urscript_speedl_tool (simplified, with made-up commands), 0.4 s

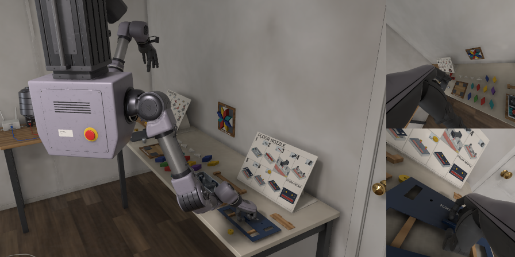R 232 954 1330, 7 100 2, 95 -7 30, 10, tips 16 29 107, 22 64 109, 5 44 74, -11 40 66, -27 38 59. L -216 299 1720, 0 100 0, -19 0 -98, 96, tips 15 12 123, 26 -105 124, 5 -106 125, -16 -106 122, -40 -102 103. Base. Camera 967, -1 35 94, 100 2 0

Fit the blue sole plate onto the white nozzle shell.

right: speedl(in_tool([0.000, 0.000, 0.000, 0.00, 0.00, 0.00]), a=5)
right: rq_move(241)
right: set_thumb([0.000, 0.008, -0.001])
right: set_index([0.000, -0.013, 0.000])
right: set_middle([0.000, 0.000, 0.000])
right: set_ring([0.000, 0.000, 0.000])
right: set_little([0.000, 0.000, 0.000])
left: speedl(in_tool([0.000, 0.000, 0.000, 0.00, 0.00, 0.00]), a=5)
left: rq_move(0)
left: set_thumb([0.000, 0.000, 0.000])
left: set_index([0.000, 0.000, 0.000])
left: set_middle([0.000, 0.000, 0.000])
left: set_ring([0.000, 0.000, 0.000])
left: set_little([0.000, 0.000, 0.000])
set_base([0.000, 0.000, 0.000])
